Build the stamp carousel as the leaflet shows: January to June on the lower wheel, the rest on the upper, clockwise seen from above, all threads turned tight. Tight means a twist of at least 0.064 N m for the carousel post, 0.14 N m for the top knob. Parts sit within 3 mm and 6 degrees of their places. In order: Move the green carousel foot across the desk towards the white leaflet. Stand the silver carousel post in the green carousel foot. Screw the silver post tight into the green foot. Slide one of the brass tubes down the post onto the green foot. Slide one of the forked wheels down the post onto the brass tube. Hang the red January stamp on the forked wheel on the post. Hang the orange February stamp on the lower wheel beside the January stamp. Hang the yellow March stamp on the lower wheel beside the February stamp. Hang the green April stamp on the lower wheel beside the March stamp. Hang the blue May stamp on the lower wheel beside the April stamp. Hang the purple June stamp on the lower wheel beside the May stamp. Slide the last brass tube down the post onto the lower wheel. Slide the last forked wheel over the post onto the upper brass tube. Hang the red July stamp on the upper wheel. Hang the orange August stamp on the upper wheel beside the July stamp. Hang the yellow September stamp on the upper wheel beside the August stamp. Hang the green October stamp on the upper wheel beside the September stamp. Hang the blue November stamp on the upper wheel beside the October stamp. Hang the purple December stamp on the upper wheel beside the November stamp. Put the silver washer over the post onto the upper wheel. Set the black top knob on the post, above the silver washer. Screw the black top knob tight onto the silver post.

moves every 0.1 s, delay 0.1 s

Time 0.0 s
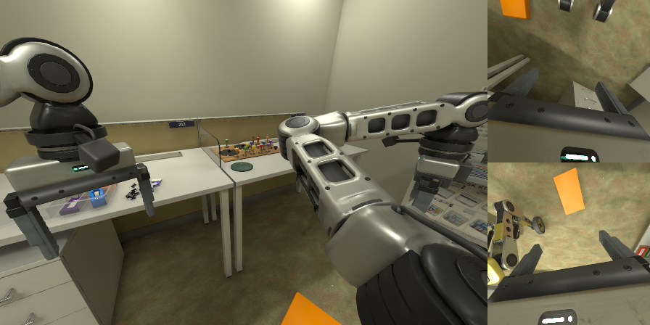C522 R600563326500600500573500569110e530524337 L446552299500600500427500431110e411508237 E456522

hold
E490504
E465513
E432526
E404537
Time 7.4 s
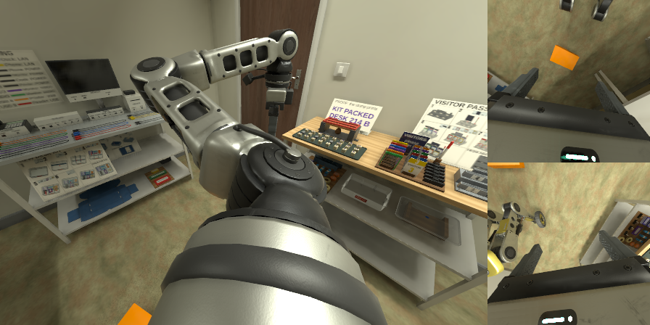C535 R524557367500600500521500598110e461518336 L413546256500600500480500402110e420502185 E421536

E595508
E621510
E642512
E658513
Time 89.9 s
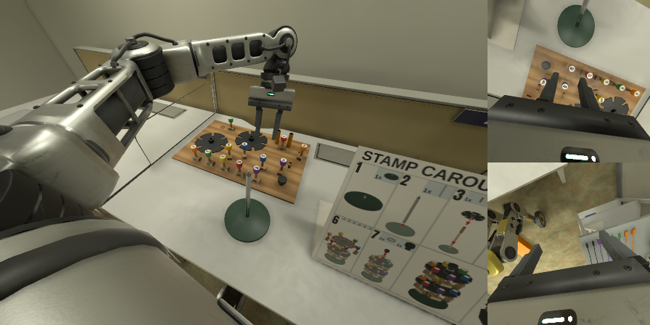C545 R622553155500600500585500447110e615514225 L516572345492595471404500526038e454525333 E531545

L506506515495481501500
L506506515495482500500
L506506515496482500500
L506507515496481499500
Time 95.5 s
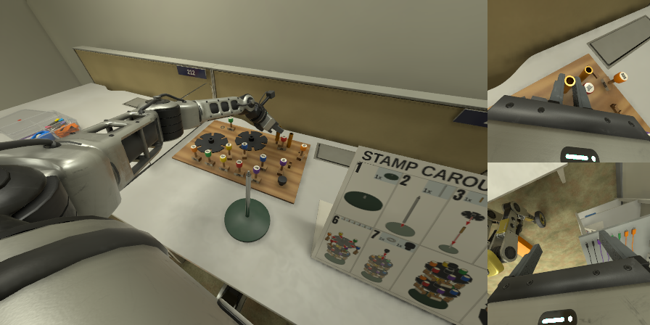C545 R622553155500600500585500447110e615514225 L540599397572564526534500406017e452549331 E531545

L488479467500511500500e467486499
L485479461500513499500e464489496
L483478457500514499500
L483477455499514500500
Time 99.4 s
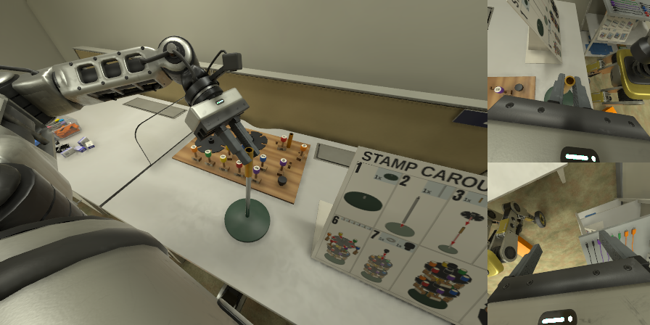C544 R622553155500600500585500447110e615514225 L504556305560564451437500423017e402532313 E531545

hold
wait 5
L500501500
L500503500
L500504500
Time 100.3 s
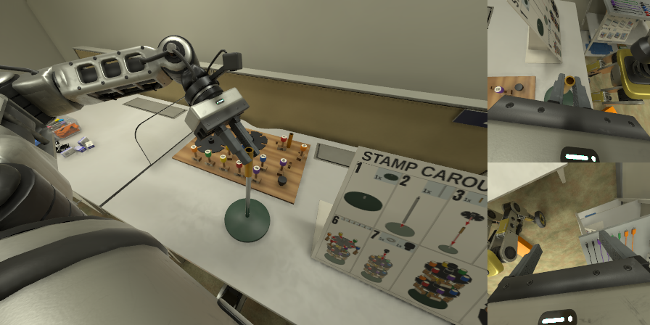C545 R622553155500600500585500447110e615514225 L504556305559564451437500423017e402532313 E531545

L500500500
hold
hold
hold
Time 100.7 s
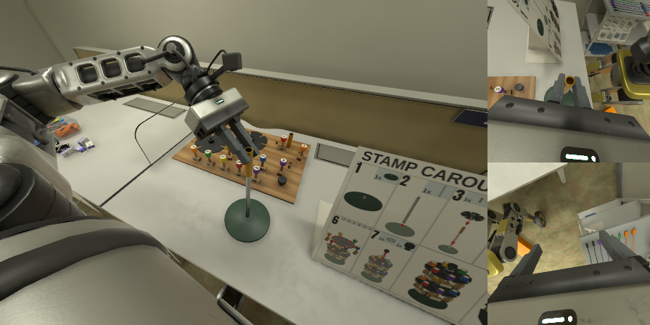C545 R622553155500600500585500447110e615514225 L504556305559564451437500423017e402532313 E531545

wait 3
L500501500
L500502500
L500503500
hold
L500503500500500500500
L501503500
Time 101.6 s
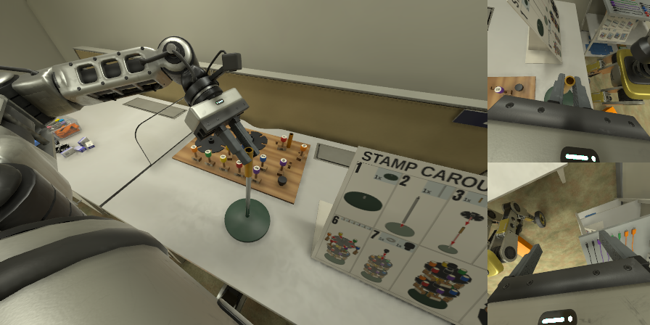C544 R622553155500600500585500447110e615514225 L504556305560564451437500423017e402533313 E531545

L500503499
hold
L500503500
L501503501
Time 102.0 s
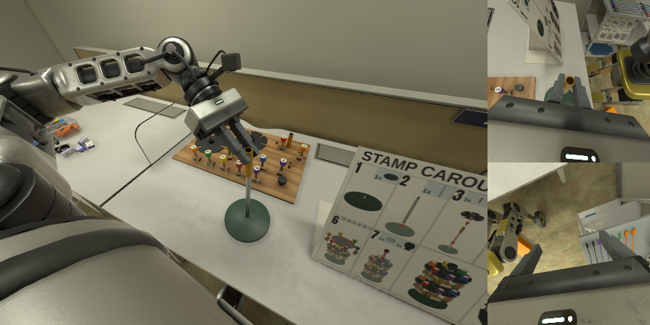C544 R622553155500600500585500447110e615514225 L504556305560564451437500423017e402533313 E531545

hold
L502503500
L502503499
hold
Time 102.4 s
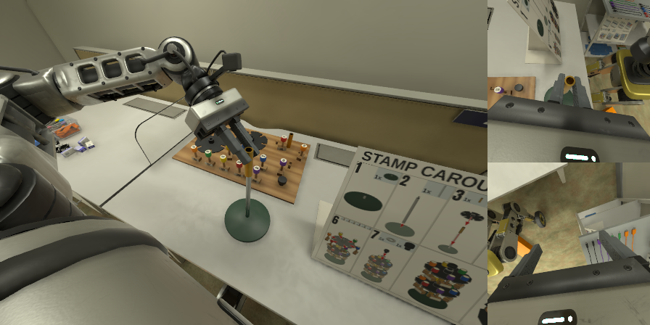C544 R622553155500600500585500447110e615514225 L504556305559564451437500423017e403533313 E531545

L502502498
L501502498
L500502498
L499501500
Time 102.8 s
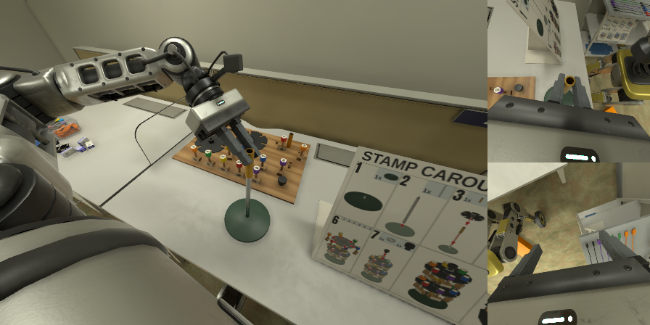C545 R622553155500600500585500447110e615514225 L504557305559564451437500423017e403533313 E531545

L500501501
L500502501
L500503500
L500503500
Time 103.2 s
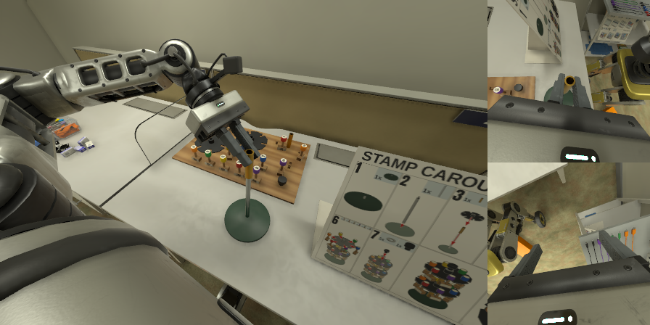C545 R622553155500600500585500447110e615514225 L504558305559564451437500423017e402533313 E531545

L500503500
L500503500
L500503500
L500503500
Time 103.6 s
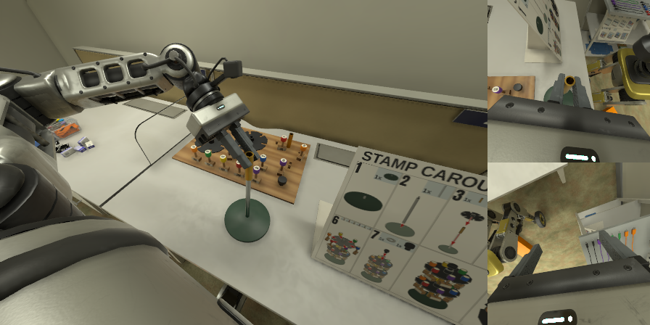C545 R622553155500600500585500447110e615514225 L504559305559564451437500423017e402533313 E531545

L500503500
L500503500
L500503500
L500503500
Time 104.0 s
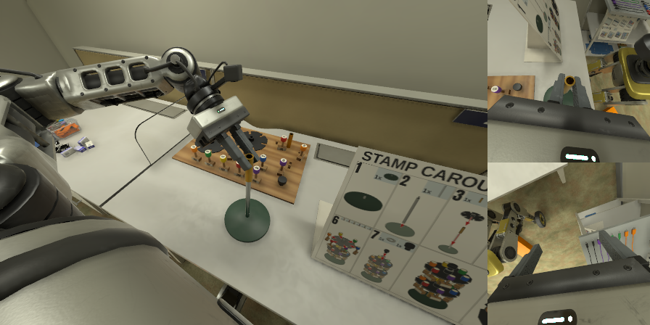C545 R622553155500600500585500447110e615514225 L504560305559564451437500423017e402533313 E531545

L500503500
L500503500
L500503500
L500503500
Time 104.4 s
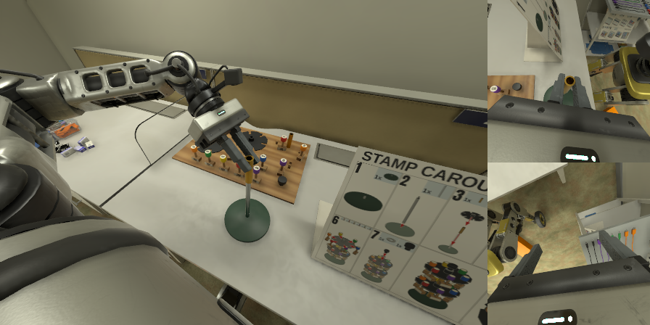C545 R622553155500600500585500447110e615514225 L504562305559564451437500423017e402534313 E531545

L500503500
L500503500
L500502500
L500502500
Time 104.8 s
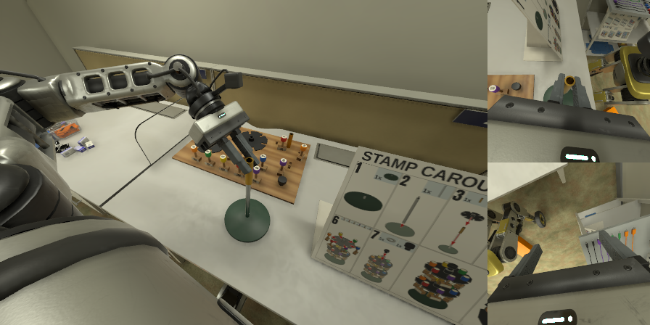C545 R622553155500600500585500447110e615514225 L504563305559564451437500423017e402534313 E531545

L500503500
L500503500
L500503500
L500503500
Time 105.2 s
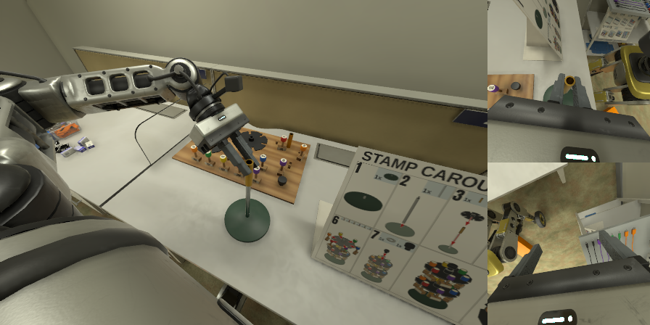C545 R622553155500600500585500447110e615514225 L504564305559564451437500423017e402534313 E531545

L500503500
L500503500
L500503500
L500503499
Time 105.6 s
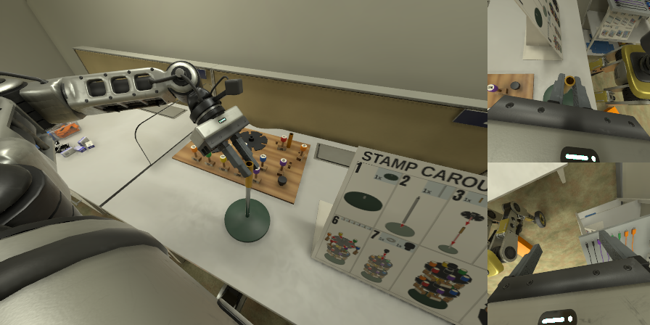C545 R622553155500600500585500447110e615514225 L504566305559564451437500423017e402534313 E531545

L500503499
L500503500
L500502500
L500502500
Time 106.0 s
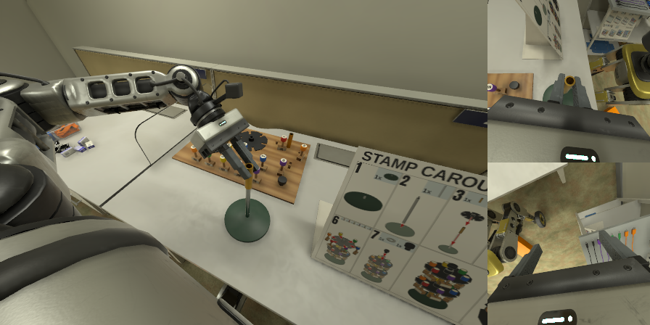C545 R622553155500600500585500447110e615514225 L504567305559564451437500423017e402535313 E531545

L500503500
L500503500
L500503500
L500503500
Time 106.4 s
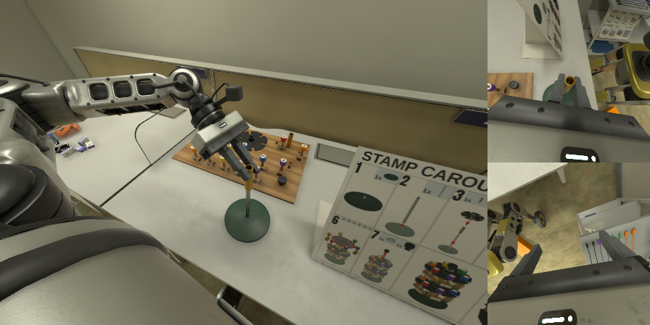C545 R622553155500600500585500447110e615514225 L504568305559564451437500423017e402535313 E531545

L500503500
L500503500
L500503500
L500503500
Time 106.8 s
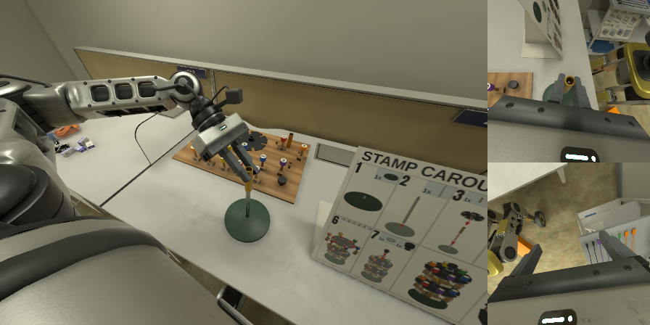C545 R622553155500600500585500447110e615514225 L504569305559564451437500423017e402535313 E531545

L500503500
L500502500
L500502500
L500503500
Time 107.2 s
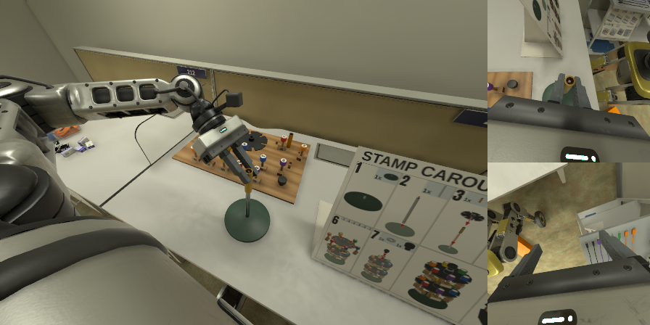C545 R622553155500600500585500447110e615514225 L504571305559564451437500423017e402535313 E531545

L500503500
L500503500
L500503500
L500503500
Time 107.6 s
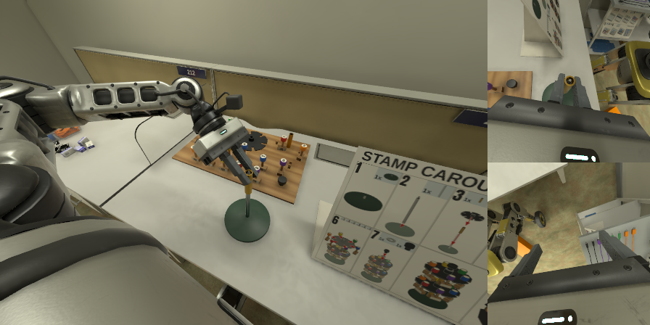C545 R622553155500600500585500447110e615514225 L504572305559564451437500423017e402536313 E531545

L500503500
L500503500
L500503500
L500503500
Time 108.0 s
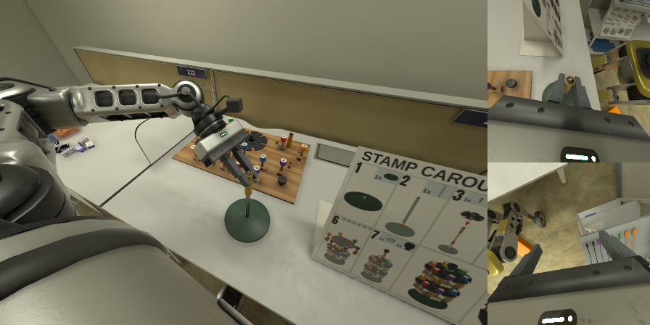C545 R622553155500600500585500447110e615514225 L504573305559564451437500423017e402536313 E531545

L500503500
L500503500
L500502500
L500502500
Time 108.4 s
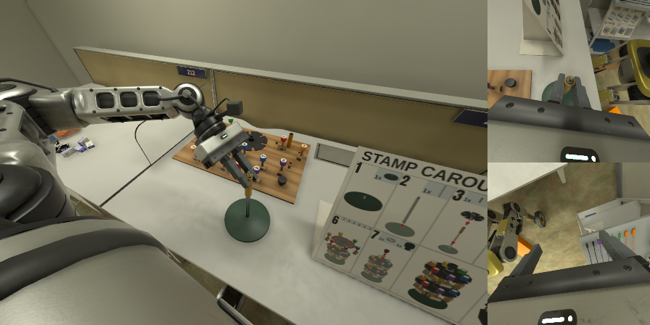C545 R622553155500600500585500447110e615514225 L504575305559564451437500423017e402536313 E531545

L500503500
L500503500
L500503500
hold
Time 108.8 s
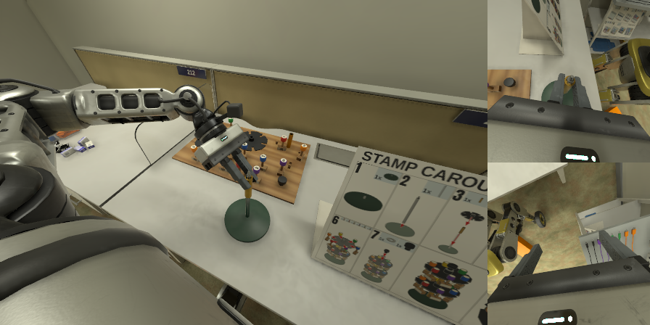C545 R622553155500600500585500447110e615514225 L504576305559564451437500423017e402536313 E531545

hold
hold
hold
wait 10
L500505500
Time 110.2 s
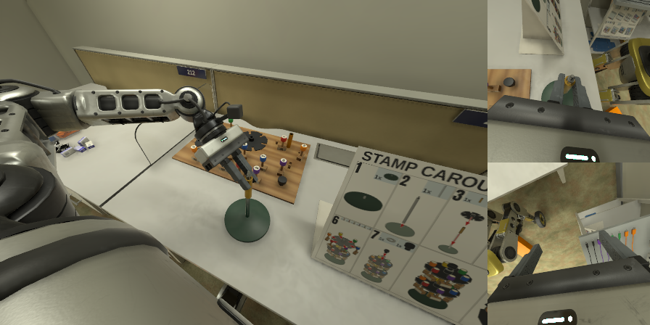C545 R622553155500600500585500447110e615514225 L504576305559564451437500423017e402537313 E531545

L500512500
L500523500
L500531500
L500536499
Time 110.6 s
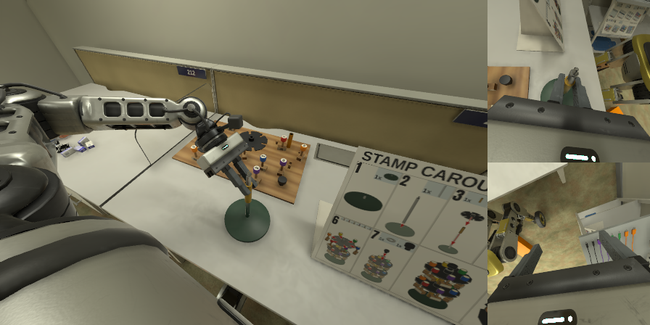C544 R622553155500600500585500447110e615514225 L504584305559564451437500423017e402538313 E531545

L500536499
L501534499
L501529499
L500520499
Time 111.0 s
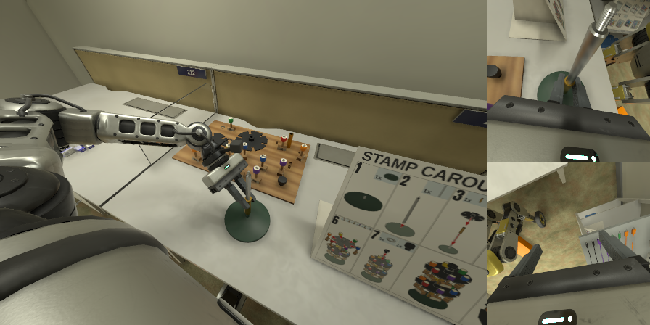C545 R622553155500600500585500447110e615514225 L504599305559564452437500423017e404542314 E531545

L500512499
hold
L501502499499500500521
hold
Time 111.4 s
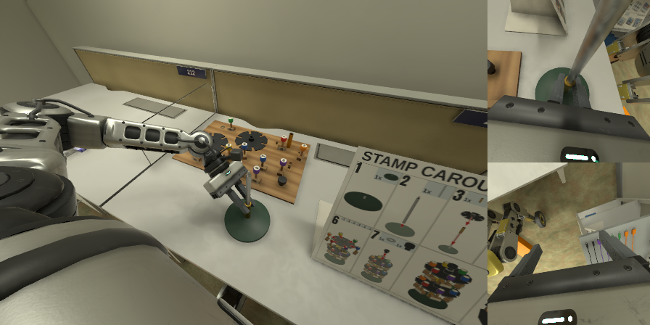C545 R622553155500600500585500447110e615514225 L504603305560564451437500423019e405544315 E531545

L500500500500500500500
hold
hold
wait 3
L497494503
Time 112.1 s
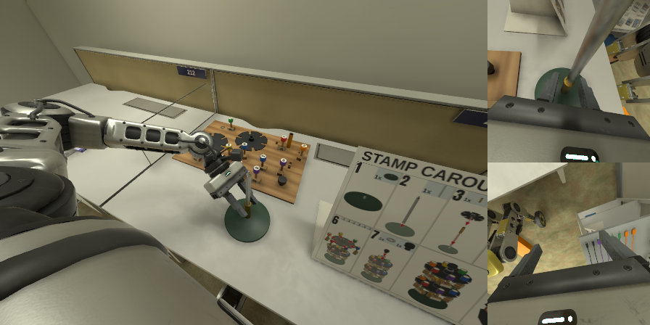C545 R622553155500600500585500447110e615514225 L504603304559564451437500423038e405544315 E531545

L492487507500499500500
L486477513501497501500
L481472519501494502500
L480478526502490503500
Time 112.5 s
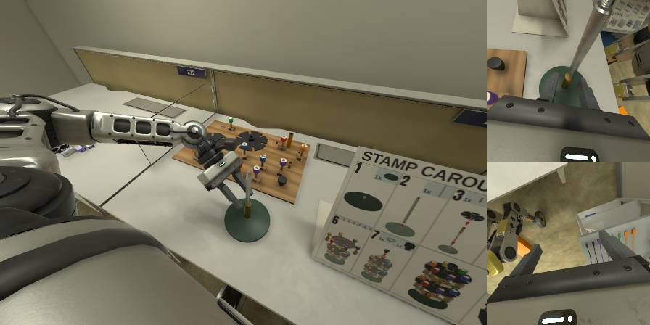C545 R622553155500600500585500447110e615514225 L499594310561565455441500420038e400539311 E531545

L481489532502487504500
L482499539502485505500
L481504545503484505503
L480507548503483505500
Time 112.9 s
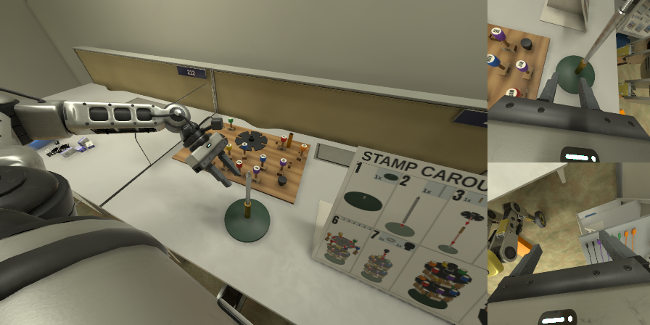C544 R622553155500600500585500447110e615514225 L492592324564570468456499410038e396536307 E531545

L480507548502483506505
L481507548501483506500
L480507548501484506500
L480508548501484506500
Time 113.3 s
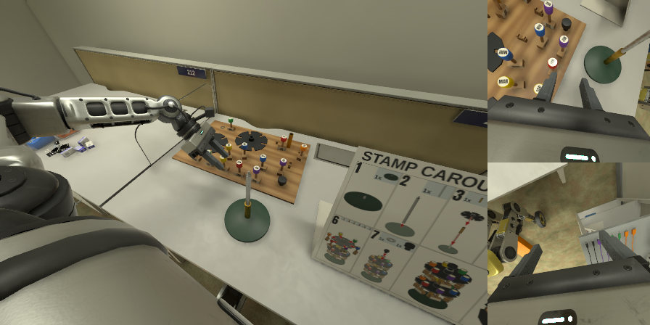C545 R622553155500600500585500447110e615514225 L483595345564576486480499402044e395536306 E531545

L480507548501483506500
L480507548501483506500
L480507548501483506500e509501511
L480507548500483506500
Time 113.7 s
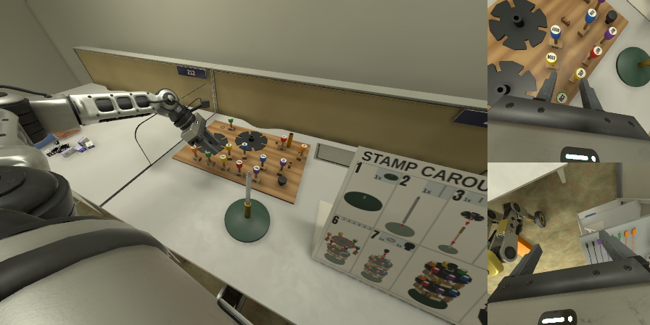C544 R622553155500600500585500447110e615514225 L474598366558581502505499400044e398537309 E531545

L479506548500483506500
L479507547499483506500
L480507545498483506500
L484509538498484506500
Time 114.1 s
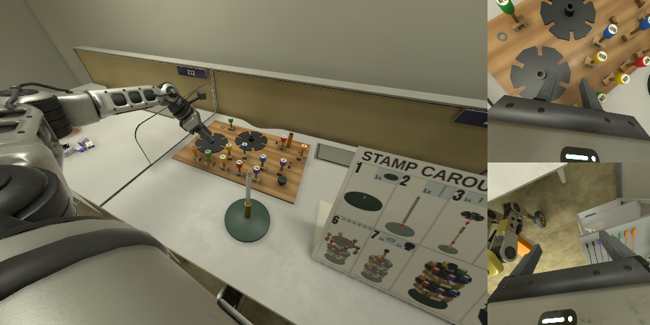C544 R622553155500600500585500447110e615514225 L466601386549586514530499405044e405539315 E531545

L488510530499485505500
L492515518499488504500
L496519508499491503500
L499517502499495502500
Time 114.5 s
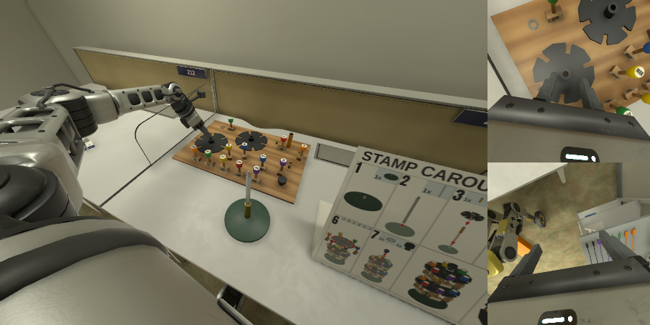C545 R622553155500600500585500447110e615514225 L461606397539590521549499413044e412541320 E531545

L500510501500498501500
L500505500
hold
hold
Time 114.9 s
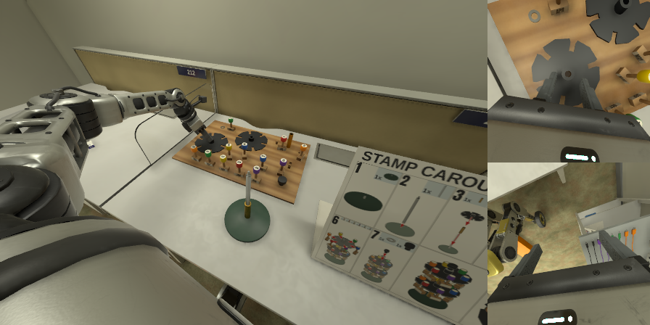C545 R622553155500600500585500447110e615514225 L461610398538590522552499414044e414543321 E531545

hold
hold
L498495498
L496491496500499500500
L496490496500497500500
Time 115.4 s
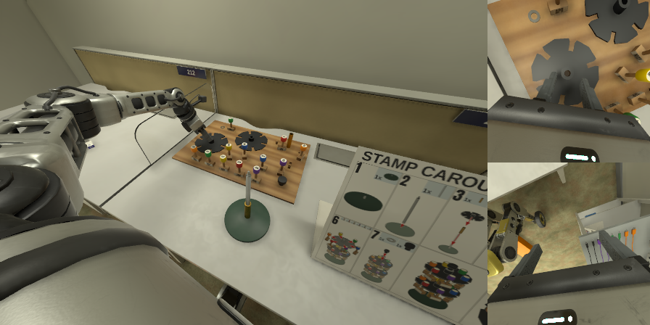C545 R622553155500600500585500447110e615514225 L460609397537590522552499414044e413542321 E531545

L498494497500494500500
L501503501500492500500
L504511503500490500500
L503510503500491500500
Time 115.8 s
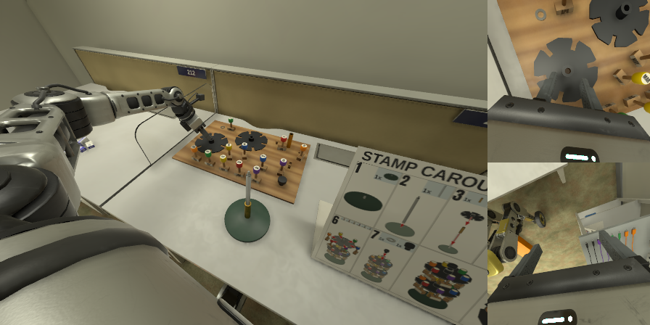C544 R622553155500600500585500447110e615514225 L460608397535590526560500420044e410541319 E531545

L501504501500494500500
hold
hold
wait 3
L501501502
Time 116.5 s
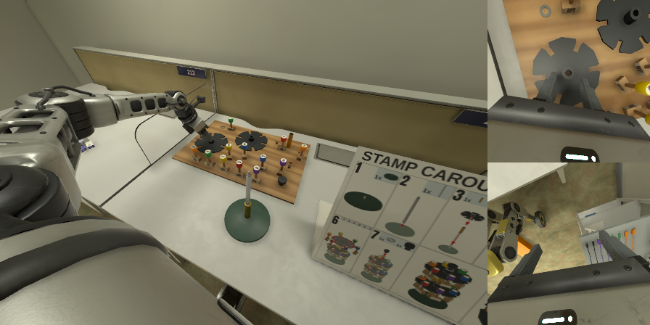C545 R622553155500600500585500447110e615514225 L461610397533590528565499424044e411541319 E531545

L502502503
L503504504
L504507505
L505511505
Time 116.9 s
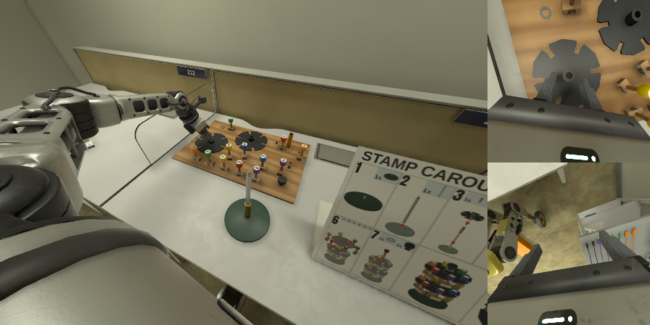C544 R622553155500600500585500447110e615514225 L462611398533590528565499424044e412542320 E531545

L504513505
L504509503
L502504502
hold
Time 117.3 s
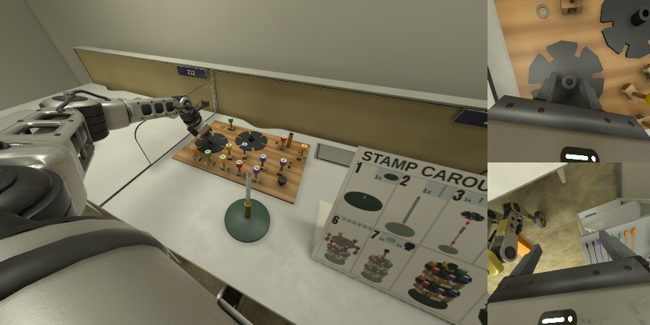C545 R622553155500600500585500447110e615514225 L463615400533590528565499424044e416544322 E531545

hold
L500500500500500500460
L500500500500500500460
L500500500500500500476
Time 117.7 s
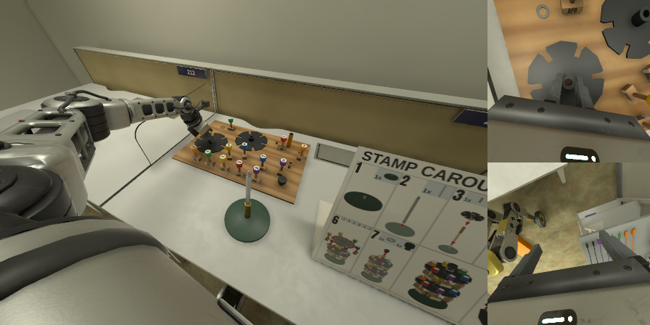C545 R622553155500600500585500447110e615514225 L463616400533590528565499424024e416545322 E531545

hold
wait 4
L500490500
L500479499500501500500
L502471495500503500500
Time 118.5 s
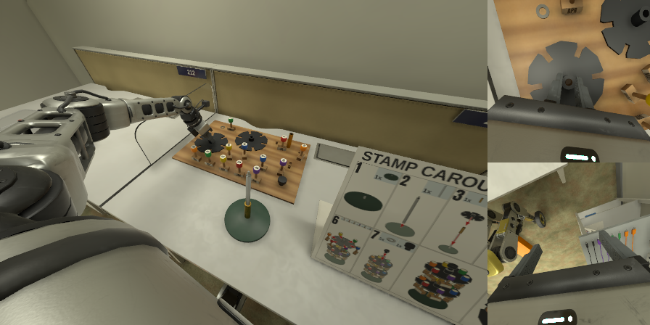C545 R622553155500600500585500447110e615514225 L463614400533590528565499424023e416544322 E531545

L505469489500507500500
L509469479500511500500
L513470470500515500500
L516468465500517500500
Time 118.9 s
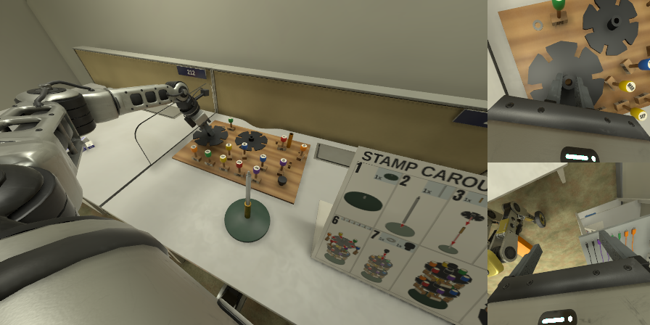C545 R622553155500600500585500447110e615514225 L466602395536590525558500418023e411539320 E531545

L517466462500518500500
L517466460499518500500
L517466460499518499500
L517466460499518499500
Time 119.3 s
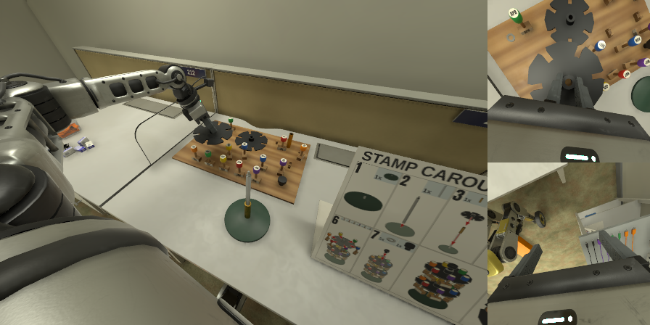C545 R622553155500600500585500447110e615514225 L472587379540590516535501406023e404535315 E531545

Re500500500 L517465461500518500500e495490496
L518466460500518500500
L518468459499518500500
L519474457499518500500
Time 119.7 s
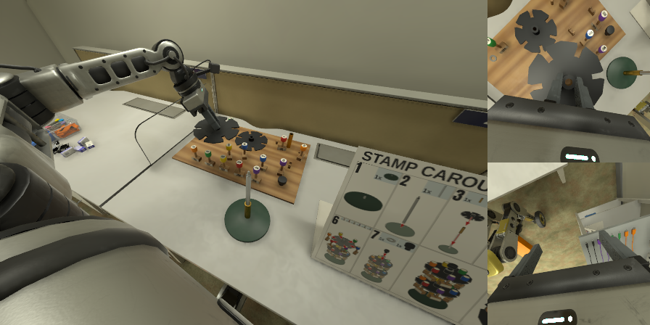C545 R622553155500600500585500447110e615514225 L479572362543590505509501400023e401532312 E531545

L520479455499518500500
L521486453499518500500
L522491451499518500500
L522493450500517499500
